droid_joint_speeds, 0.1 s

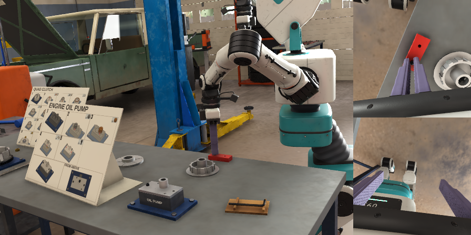R joints 157 31 -105 98 150 -104 68, 279 -121 341, 0 0 -100, 0 -100 0, 128. L joints -37 131 35 127 -69 64 74, 355 248 33, 0 0 -100, -30 96 0, 8. Torso joints 284. Base. Camera 21 1529 493, 34 -91 -24, -94 -32 -10

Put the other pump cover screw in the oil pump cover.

[0.00, 0.00, 0.00, 0.01, 0.00, 0.00, 0.00, 0.00, 0.19, -0.01, 0.04, -0.03, 0.20, 0.15, 0.08, 1.00, 0.001, 0.000, 0.000, 0.00]
